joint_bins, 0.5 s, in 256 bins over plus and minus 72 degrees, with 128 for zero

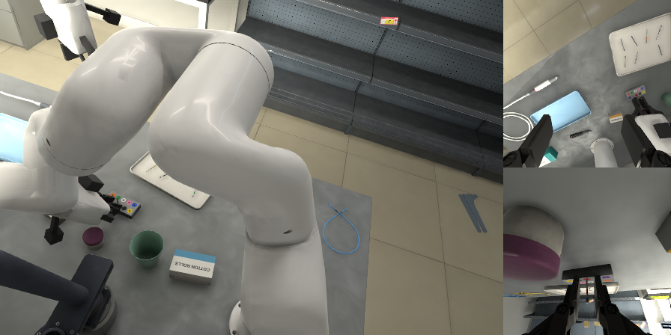R joints 97 21 -15 127 -36 53 -40, 218 64 46, 52 -29 -81, 50 87 1, 20. L joints 50 -21 -27 132 -7 65 -8, 423 193 255, 1 -7 -100, -57 -82 5, 89. Camera -187 -231 749, 67 0 -75, 19 -97 17

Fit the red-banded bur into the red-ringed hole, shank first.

128 118 130 127 130 138 123 172 128 128 128 128 128 128 128 255
